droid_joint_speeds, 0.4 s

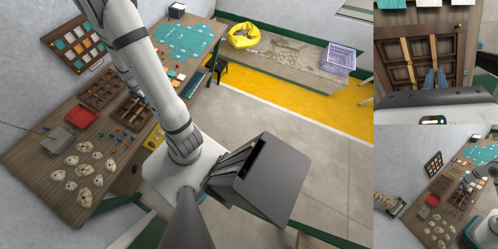R joints 10 26 128 -3 32 -107, 436 -74 851, -11 -1 -99, -98 -17 11, 9. Torso joints 477. Base. Camera -39 104 1486, 26 -32 -91, -77 -63 0

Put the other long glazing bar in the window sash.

[0.03, -0.05, 0.12, 0.10, -0.24, -0.11, 1.00, 0.000, 0.000, 0.000, 0.000]
